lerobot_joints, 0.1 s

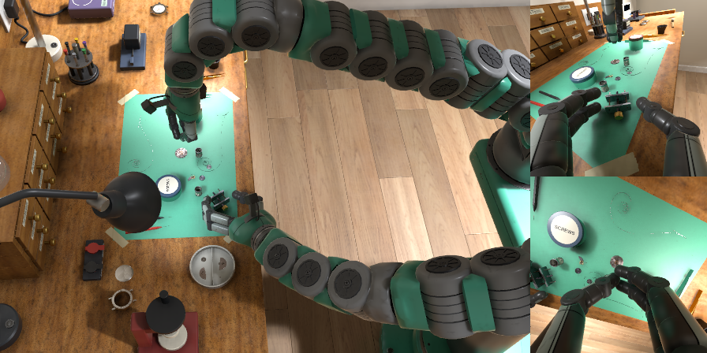R joints 8 23 -2 1 1 34 65, 834 -286 968, 10 -1 -99, 36 -93 5, 0, tips 0 -7 144, 12 2 146, -12 2 146. L joints -43 14 34 19 47 11 -44, 762 -138 922, 44 -81 -39, -90 -39 -20, 49, tips 0 34 145, 12 -32 146, -12 -32 146. Camera 789 461 1951, -10 -53 -84, -99 13 3
{"right_j1.pos": 8.4, "right_j2.pos": 22.7, "right_j3.pos": -2.0, "right_j4.pos": 0.9, "right_j5.pos": 1.3, "right_j6.pos": 34.2, "right_j7.pos": 64.7, "right_grip.pos": 0, "right_thumb_x.pos": 0.0, "right_thumb_y.pos": -6.7, "right_thumb_z.pos": 144.2, "right_index_x.pos": 11.5, "right_index_y.pos": 2.4, "right_index_z.pos": 146.1, "right_middle_x.pos": -11.5, "right_middle_y.pos": 2.4, "right_middle_z.pos": 145.8, "left_j1.pos": -42.8, "left_j2.pos": 14.2, "left_j3.pos": 33.6, "left_j4.pos": 19.0, "left_j5.pos": 47.0, "left_j6.pos": 10.8, "left_j7.pos": -44.5, "left_grip.pos": 39, "left_thumb_x.pos": 0.0, "left_thumb_y.pos": 33.6, "left_thumb_z.pos": 145.5, "left_index_x.pos": 11.5, "left_index_y.pos": -32.2, "left_index_z.pos": 146.4, "left_middle_x.pos": -11.5, "left_middle_y.pos": -32.2, "left_middle_z.pos": 146.4}

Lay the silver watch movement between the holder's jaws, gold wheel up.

{"right_j1.pos": 8.4, "right_j2.pos": 22.8, "right_j3.pos": -2.0, "right_j4.pos": 0.8, "right_j5.pos": 1.3, "right_j6.pos": 34.3, "right_j7.pos": 64.6, "right_grip.pos": 0, "right_thumb_x.pos": 0.0, "right_thumb_y.pos": -9.6, "right_thumb_z.pos": 145.8, "right_index_x.pos": 11.5, "right_index_y.pos": 6.4, "right_index_z.pos": 147.6, "right_middle_x.pos": -11.5, "right_middle_y.pos": 6.4, "right_middle_z.pos": 147.3, "left_j1.pos": -42.8, "left_j2.pos": 14.2, "left_j3.pos": 33.6, "left_j4.pos": 19.1, "left_j5.pos": 47.0, "left_j6.pos": 10.8, "left_j7.pos": -44.5, "left_grip.pos": 39, "left_thumb_x.pos": 0.0, "left_thumb_y.pos": 33.5, "left_thumb_z.pos": 145.5, "left_index_x.pos": 11.5, "left_index_y.pos": -32.5, "left_index_z.pos": 146.5, "left_middle_x.pos": -11.5, "left_middle_y.pos": -32.5, "left_middle_z.pos": 146.5}
